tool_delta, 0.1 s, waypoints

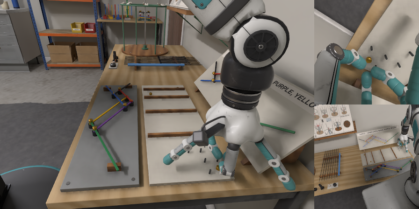R 151 298 280, 2 100 0, 25 0 97, 13, tips 0 -15 132, 112 -36 129, 9 12 133, -9 12 132, -112 -37 129. Camera 320, 2 49 87, 100 -4 0

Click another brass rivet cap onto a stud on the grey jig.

R502502494500500500499t500500500i500500500m500500500r500500500l500499500
